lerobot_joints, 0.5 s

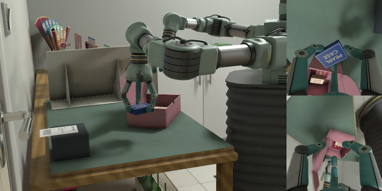R joints 98 43 -87 99 -98 84 48, 533 -120 179, 12 46 -88, -96 28 1, 49, tips 0 -33 146, 28 16 146, -28 17 147. L joints 89 50 -79 103 -137 126 59, 499 285 123, 4 6 -100, 63 77 7, 58, tips 0 36 146, 33 -19 146, -33 -19 146. Torso joints 242. Base. Camera 91 1405 439, 32 -92 -23, -95 -32 -4
{"right_j1.pos": 98.1, "right_j2.pos": 42.8, "right_j3.pos": -86.8, "right_j4.pos": 99.2, "right_j5.pos": -97.8, "right_j6.pos": 83.6, "right_j7.pos": 48.1, "right_grip.pos": 35, "right_thumb_x.pos": 0.0, "right_thumb_y.pos": -32.8, "right_thumb_z.pos": 146.4, "right_index_x.pos": 28.1, "right_index_y.pos": 16.0, "right_index_z.pos": 146.3, "right_middle_x.pos": -28.1, "right_middle_y.pos": 16.6, "right_middle_z.pos": 146.5, "left_j1.pos": 89.3, "left_j2.pos": 49.6, "left_j3.pos": -79.1, "left_j4.pos": 103.5, "left_j5.pos": -136.8, "left_j6.pos": 126.3, "left_j7.pos": 59.3, "left_grip.pos": 41, "left_thumb_x.pos": 0.0, "left_thumb_y.pos": 35.8, "left_thumb_z.pos": 146.4, "left_index_x.pos": 32.9, "left_index_y.pos": -19.0, "left_index_z.pos": 146.3, "left_middle_x.pos": -32.7, "left_middle_y.pos": -18.9, "left_middle_z.pos": 146.1, "t1.pos": 242.2, "forward.pos": 0.0, "left.pos": 0.0, "turn_left.pos": 0.0}

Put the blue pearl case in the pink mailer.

{"right_j1.pos": 97.6, "right_j2.pos": 39.4, "right_j3.pos": -87.1, "right_j4.pos": 90.9, "right_j5.pos": -96.9, "right_j6.pos": 84.1, "right_j7.pos": 43.1, "right_grip.pos": 35, "right_thumb_x.pos": 0.0, "right_thumb_y.pos": -32.8, "right_thumb_z.pos": 146.9, "right_index_x.pos": 28.5, "right_index_y.pos": 16.1, "right_index_z.pos": 146.3, "right_middle_x.pos": -28.4, "right_middle_y.pos": 16.9, "right_middle_z.pos": 146.6, "left_j1.pos": 91.8, "left_j2.pos": 38.3, "left_j3.pos": -80.3, "left_j4.pos": 105.9, "left_j5.pos": -133.2, "left_j6.pos": 123.9, "left_j7.pos": 46.0, "left_grip.pos": 31, "left_thumb_x.pos": 0.0, "left_thumb_y.pos": 26.3, "left_thumb_z.pos": 143.9, "left_index_x.pos": 18.1, "left_index_y.pos": -11.7, "left_index_z.pos": 142.3, "left_middle_x.pos": -19.1, "left_middle_y.pos": -12.5, "left_middle_z.pos": 142.2, "t1.pos": 242.8, "forward.pos": 0.0, "left.pos": -0.1, "turn_left.pos": 0.0}
